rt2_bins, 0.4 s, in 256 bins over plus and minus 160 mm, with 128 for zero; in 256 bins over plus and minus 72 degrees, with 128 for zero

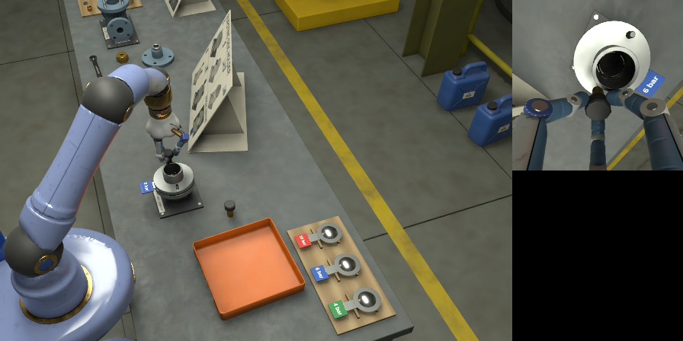R 394 363 143, 0 -1 -100, -100 3 0, 26, tips 0 -20 146, 19 9 147, -18 11 146. Base. Camera 284 -742 1222, 22 65 -73, 95 -32 0

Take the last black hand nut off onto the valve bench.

0 128 128 128 128 129 210 235 128 128 128 127 128 128 128 128 128 128 128 128
